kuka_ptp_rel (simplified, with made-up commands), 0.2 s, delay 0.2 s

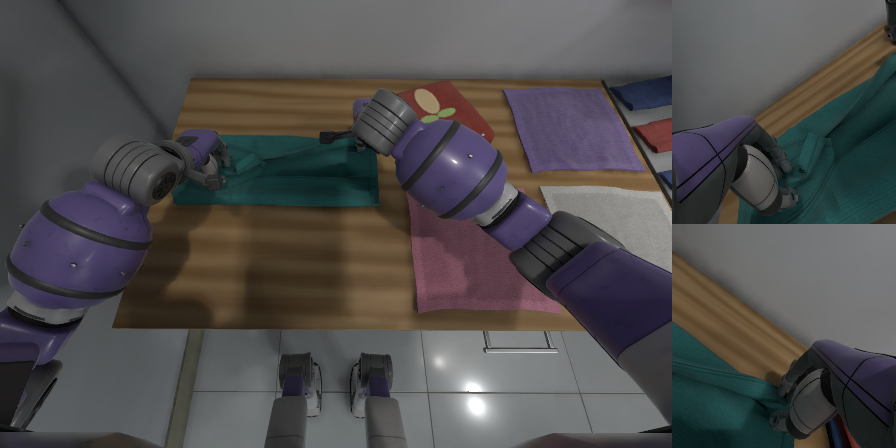R joints 63 22 -53 99 5 -76 56, 566 -52 791, 13 0 -99, 99 -1 13, 19, tips 15 30 124, 21 64 125, 4 64 125, -13 64 122. L joints 29 38 -15 121 16 -68 31, 483 232 797, 13 0 -99, -99 1 -13, 20, tips 15 -29 124, 21 -64 125, 4 -64 125, -12 -65 122. Torso joints 405. Base. Head 0 66. Camera 155 0 1262, 41 0 -91, 0 -100 0

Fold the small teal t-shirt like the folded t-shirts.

R: PTP_REL {A1 2.18, A2 -1.48, A3 1.31, A4 -3.22, A5 5.36, A6 -3.19, A7 -2.79}
R: GRIP(34.0)
R: SET_thumb({thumb_x -0.1, thumb_y -2.5, thumb_z 0.0})
R: SET_index({index_x 0.0, index_y 2.5, index_z 0.0})
R: SET_middle({middle_x 0.0, middle_y 2.1, middle_z 0.1})
R: SET_ring({ring_x 0.0, ring_y 2.5, ring_z 0.0})
L: PTP_REL {A1 4.00, A2 -0.38, A3 -1.08, A4 -2.29, A5 3.93, A6 -5.84, A7 -0.99}
L: GRIP(33.9)
L: SET_thumb({thumb_x -0.1, thumb_y 2.3, thumb_z -0.1})
L: SET_index({index_x 0.1, index_y -2.5, index_z 0.0})
L: SET_middle({middle_x 0.0, middle_y -3.1, middle_z 0.0})
L: SET_ring({ring_x 0.0, ring_y -2.5, ring_z 0.0})
